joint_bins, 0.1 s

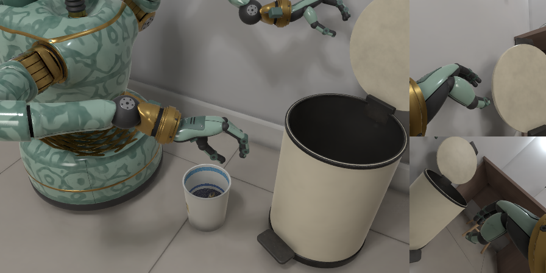R joints 118 57 62 113 37 28 -107, 506 -132 378, 49 24 -84, 77 34 55, 30, tips 12 18 104, 17 60 105, 3 60 105. L joints 147 7 1 98 35 49 12, 578 276 482, 89 1 -46, -28 -78 -56, 38, tips 12 -14 104, 17 -65 105, 3 -64 105. Torso joints 9. Camera 710 -597 839, -37 67 -64, 88 48 0

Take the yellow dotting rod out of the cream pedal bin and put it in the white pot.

128 128 128 128 128 128 128 95 128 128 128 128 128 128 128 128 128 120 126 130 116 133 124 125 120 128 128 128 128 128 128 128 128 128 128
